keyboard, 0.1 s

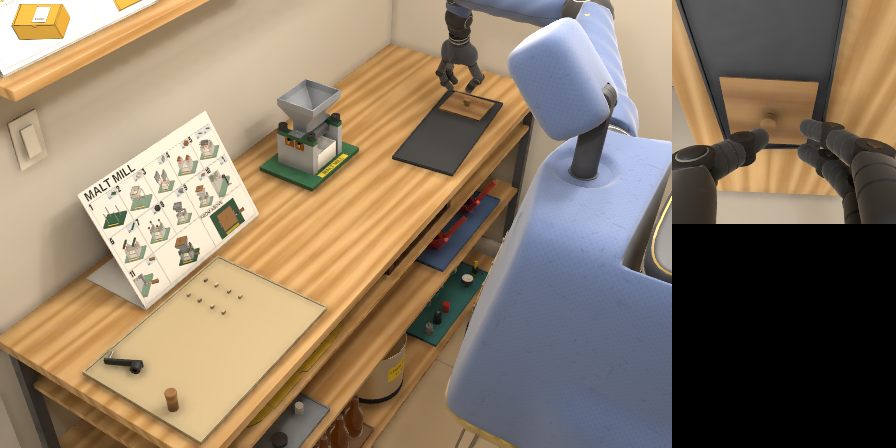R 389 1203 2183, 15 95 27, -85 -2 53, 32, tips 0 -28 176, 15 26 178, -15 27 178. Base. Camera 1297, 0 63 78, 100 -1 0

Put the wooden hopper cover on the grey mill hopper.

> d7 f2 s1
